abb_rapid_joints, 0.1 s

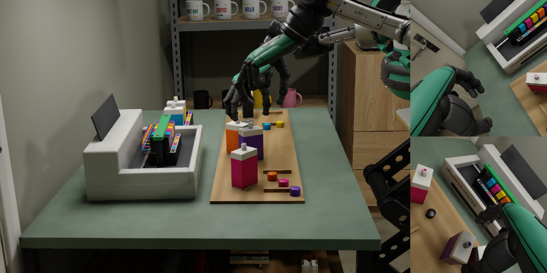R joints 78 34 -71 118 49 -82 53, 470 4 140, -1 0 -100, 91 42 -1, 74, tips 15 2 125, 24 91 126, 7 91 125, -10 40 66, -21 39 59. L joints 106 90 -77 132 79 -78 44, 431 300 248, 0 0 -100, -100 0 0, 43, tips 15 -18 125, 24 -76 125, 6 -76 125, -10 -40 66, -21 -39 59. Torso joints 224. Base. Camera 433 1466 528, 10 -95 -29, -99 -9 -4
T_ROB_R: MoveAbsJ [78.3,34.4,-70.8,118.2,49.3,-81.9,53.0], vmax, fine, tool0;
T_ROB_R: g_MoveTo 73.6;
T_ROB_R: Set_thumb [14.6,2.4,124.5];
T_ROB_R: Set_index [24.0,90.9,125.7];
T_ROB_R: Set_middle [6.8,91.1,125.4];
T_ROB_R: Set_ring [-9.9,39.9,66.2];
T_ROB_R: Set_little [-21.0,39.0,59.4];
T_ROB_L: MoveAbsJ [106.2,89.8,-77.1,132.2,78.8,-78.2,43.5], vmax, fine, tool0;
T_ROB_L: g_MoveTo 42.8;
T_ROB_L: Set_thumb [14.8,-17.8,124.6];
T_ROB_L: Set_index [23.9,-75.6,125.5];
T_ROB_L: Set_middle [6.1,-75.6,125.1];
T_ROB_L: Set_ring [-10.1,-40.3,65.9];
T_ROB_L: Set_little [-21.5,-38.7,59.2];
Set_torso [224.0];
Set_base [0.0,0.0,0.0];

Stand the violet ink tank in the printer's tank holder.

T_ROB_R: MoveAbsJ [78.1,34.7,-72.5,118.4,48.2,-80.6,53.9], vmax, fine, tool0;
T_ROB_R: g_MoveTo 73.8;
T_ROB_R: Set_thumb [14.7,1.6,124.6];
T_ROB_R: Set_index [23.9,91.0,125.7];
T_ROB_R: Set_middle [6.7,91.3,125.4];
T_ROB_R: Set_ring [-9.9,39.9,66.1];
T_ROB_R: Set_little [-20.6,39.1,59.5];
T_ROB_L: MoveAbsJ [106.0,89.9,-77.3,132.2,78.6,-78.0,43.6], vmax, fine, tool0;
T_ROB_L: g_MoveTo 42.6;
T_ROB_L: Set_thumb [14.9,-18.0,124.6];
T_ROB_L: Set_index [23.3,-75.2,125.2];
T_ROB_L: Set_middle [6.0,-76.3,125.3];
T_ROB_L: Set_ring [-10.1,-40.2,65.9];
T_ROB_L: Set_little [-21.2,-38.7,59.3];
Set_torso [225.1];
Set_base [0.1,-0.1,0.0];
